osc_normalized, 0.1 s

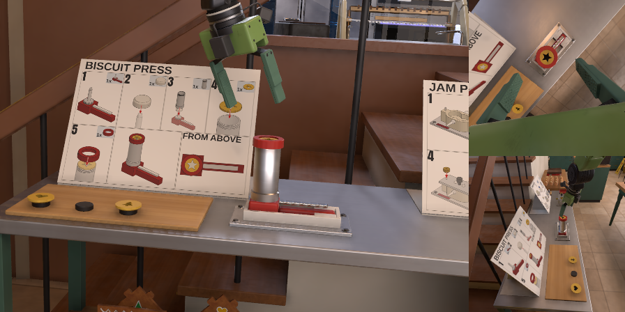R 956 -47 237, 39 -2 -92, 43 -88 20, 104. Base. Camera 501 -1031 373, 39 90 -22, 92 -38 5

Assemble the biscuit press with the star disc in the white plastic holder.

[-0.003, -0.002, 0.001, 0.000, 0.000, 0.000, -1.00, 0.000, 0.000, 0.000]
